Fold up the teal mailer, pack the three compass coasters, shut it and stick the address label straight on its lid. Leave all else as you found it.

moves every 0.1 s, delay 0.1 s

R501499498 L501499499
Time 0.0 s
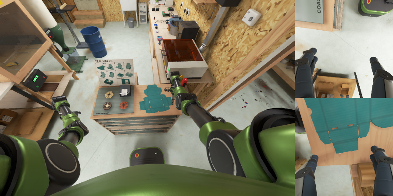C558 R558711385500600500491500600126t500425646i512574647m488574647e554625321 L341711322500600500509500400126t500575645i512426647m488426647e401638280

Lt500502499i500498499m500498499
Lt500510495i500490495m500490495
Lt500520488i500480489m500480489
Lt500523484i500476485m500476485
Lt500518486i500481486m500481486
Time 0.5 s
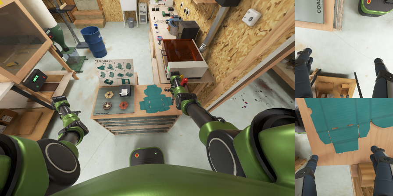C558 R558711385500600500491500600126t500425646i512574647m488574647e554625321 L341711322500600500509500400126t500589638i512412640m488412640e401637280

hold
hold
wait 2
Rt500498499i500503499m500503499
Rt500490495i500510495m500510495
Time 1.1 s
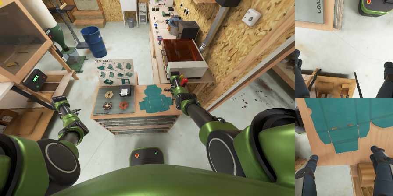C558 R558711385500600500491500600126t500425646i512574647m488574647e554625321 L341711322500600500509500400126t500601628i512399630m488399630e401637280

Rt500480488i500520489m500520489
Rt500476483i500524484m500524484
Rt500481486i500519486m500519486
Ri500511491m500511491
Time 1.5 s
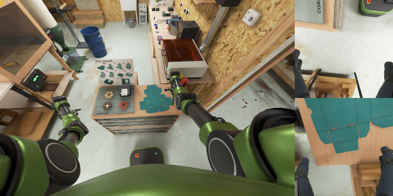C558 R558711385500600500491500600126t500404632i512595635m488595635e554625321 L341711322500600500509500400126t500601628i512399630m488399630e401637280

hold
hold
R501499500501500500500t500501501i500499501m500499501 L500499500501500501500t500499500i500501501m500501501
R501501508506500500500t500511507i500489507m500489507 L493500506504503504500t500490507i500510506m500510506
R500503517511498500500t500513509i500487508m500487508 L488501512507505506500t500487509i500513508m500513508
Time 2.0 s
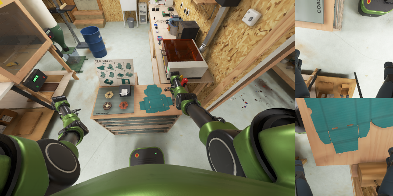C558 R558711385500600500491500600126t500397627i512601629m488601629e554625321 L341711322500600500509500400126t500600629i512399630m488399630e401638280

R494499516515495498500i500488508m500488508 L493498517507507504500t500488509i500512508m500512508
R487492509517491496500t500509507i500490507m500490507 L504493518505508501500t500489508i500511507m500511507
R481486501517488494500t500513509i500487509m500487509 L512489519503508498500t500494504i500506504m500506504
R478483497517486493500t500514509i500486508m500486508 L516487518503508497500t500492504i500507504m500507504
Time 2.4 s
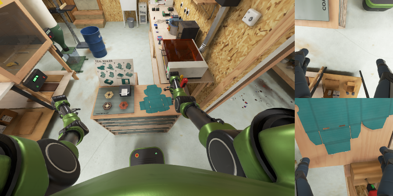C558 R556711391502599514486486598126t500410636i512588638m488588638e553630316 L339711327496600507502507400126t500586639i512413639m488413639e401637281

R478482496517486493500t500516506i500485505m500485505 L517486518503508496500t500495503i500503502m500503502
R477483497518486492500t500516503i500486503m500486503 L521485523504511496500i500504503m500504503
R474485497522484490500i500489501m500489501 L530483538507520495500i500504503m500504503
R470486498526481489500t500511500i500488500m500488500 L540481553511529496500t500492503i500507503m500507503
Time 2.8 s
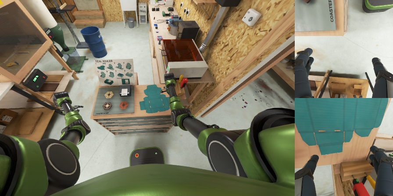C558 R549705391506594534469469590123t500429646i512570646m488570646e548642302 L344707334501599510493510401126t500580643i512419642m488419642e403638283

R468486498529479487500t500511500i500489500m500489500 L551480561514535496500t500499500i500502501m500502501
R465486496530477486500t500511500i500489500m500489500 L560481559515538496500t500501499
R456488491531472481500t500511500i500488500m500488500 L566482554514540496500
R447492484529467477500t500511500i500488500m500488500 L571484548514542496500
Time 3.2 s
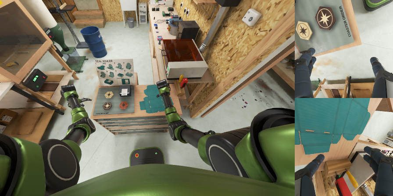C558 R538701391507578562445451568095t500443646i512556647m488556647e545651284 L359701353511597521459524412126t500577644i512423645m488423645e410639286

R442497475522465474500t500511500i500488500m500488500 L575485541513543497500t500501500
R443501468515465472500t500511500i500488500m500488500 L579488534512543498500
R448504461509467470500t500511500i500488500m500488500 L582489528512544499500
R455504456507468468500t500512500i500488500m500488500 L585490521511545499500
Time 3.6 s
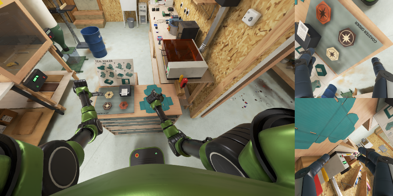C558 R520699385498558582413458527068t500457646i512541647m488541647e544656267 L384696369527593526425537446126t500579643i512422644m488422644e420643286

R461503451506470467500t500508500i500498500m500494500 L587490514511546500500
R468500446505472466500t500508498i500493499m500494499 L588490506511547501500
R474497443505474464500t500504500i500495500m500496500 L588491499512548502500
R481493441506476462500t500508498i500493499m500493499 L588492492512548503500
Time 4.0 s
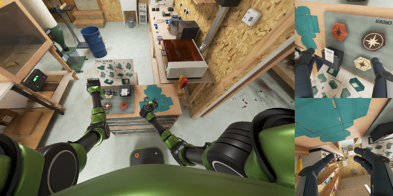C558 R505700370490555583401494492047t500468646i512533647m488531647e548657255 L412693374539590519409540496126t500579643i512422644m488422644e430647282

R488490441507478460500t500500501i500499500m500499500 L586493486513548505500
R494488441503479460500t500499500i500500501 L584494481513548506500
R501492443492478459500t500498501i500501501 L581493477514548507500
R507495446481478459500 L578492473515548507500
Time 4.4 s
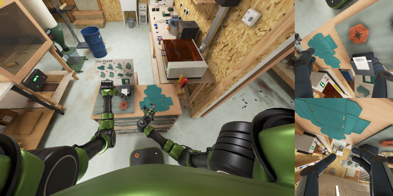C558 R500697351492554584414538467039t500471645i512528646m488527646e557657247 L441691371542590509420532551126t500579643i512422644m488422644e439652273

R513495450474476460500 L574491469516548508500
R516491453471474462500 L565491469515543507500
R520485457472471465500 L543493477511529505500
R520482464476472470500
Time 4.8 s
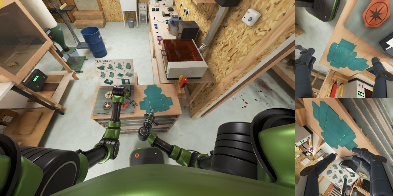C558 R503696333501575566450558436040t500471646i512528647m488528646e567656242 L466688362535593503457513589126t500579643i512422644m488422644e444655262

R514486476484479480500
R507492488
hold
hold
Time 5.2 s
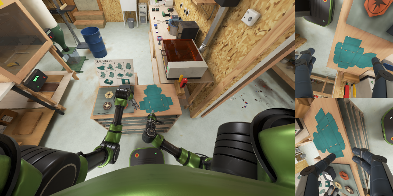C558 R508691324508586550485550415040t500471646i512528647m488528646e575654238 L471687360534594503469508595126t500579643i512422644m488422644e444656259

hold
hold
hold
hold
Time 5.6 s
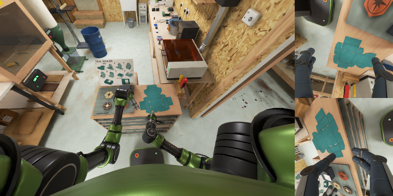C558 R508691323508587549486550415040t500471646i512528647m488528646e575653237 L471688359534594503468508595126t500579643i512422644m488422644e445656258

R500500498 L500499498
hold
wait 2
B501499500
B508492498
